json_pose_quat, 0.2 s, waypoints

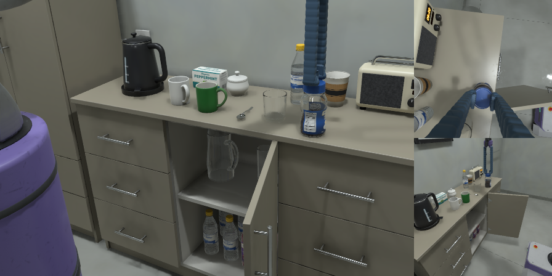R 929 -259 991, 0 0 -100, -100 -1 0, 40. Camera -307 -663 1386, 76 49 -42, 52 -85 -6
{"arm": {"position": [0.929, -0.259, 0.991], "rotation": [0.000, -0.710, 0.704, -0.003], "gripper": 0.040}}

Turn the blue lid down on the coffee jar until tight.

{"arm": {"position": [0.930, -0.259, 0.963], "rotation": [0.001, -0.616, 0.788, 0.000]}}
